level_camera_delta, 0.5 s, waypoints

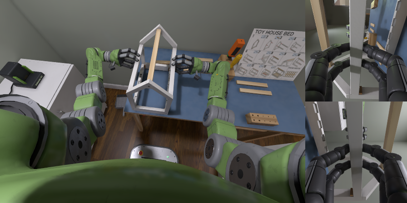R 118 515 479, -99 0 13, 0 -100 0, 14, tips 19 -15 146, 18 15 146, -18 16 146, -18 -15 146. L -85 513 509, 99 0 -14, 0 100 0, 14, tips 18 15 145, 18 -15 145, -18 -15 145, -18 15 145. Base. Camera 726, 0 90 44, 100 0 0

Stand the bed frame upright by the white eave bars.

R502506501499500500486t500540472i500449456m500449457r500551457 L499507500500500500486t501463476i500550458m500549460r500452462 B500500500
